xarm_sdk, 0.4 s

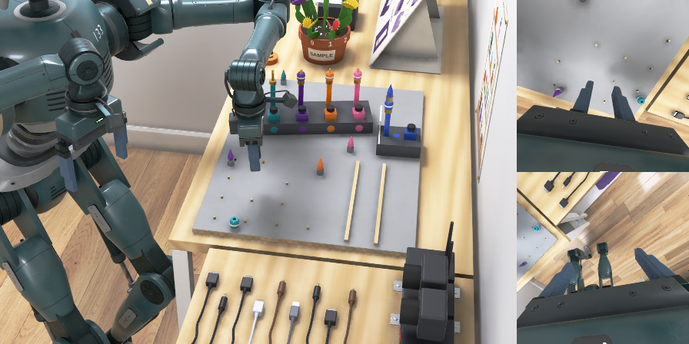R 368 -194 1089, 0 0 -100, 0 -100 0, 110. L 414 197 901, 6 5 -100, 58 -82 -1, 35. Base. Camera 1330 -985 1967, -49 64 -59, 80 60 -1
right.set_servo_cartesian([368.3, -194.5, 1089.1, 179.9, 0.0, 0.0])
right.set_gripper_position(850)
left.set_servo_cartesian([413.7, 196.9, 900.6, -179.5, -4.3, 35.2])
left.set_gripper_position(269)
base.move(0.0, 0.0, 0.0)

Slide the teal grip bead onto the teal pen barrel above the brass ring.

right.set_servo_cartesian([368.2, -194.6, 1088.8, 180.0, 0.0, 0.0])
left.set_servo_cartesian([441.4, 106.1, 872.3, -179.8, -1.1, 38.0])
base.move(-0.3, 0.1, 0.0)
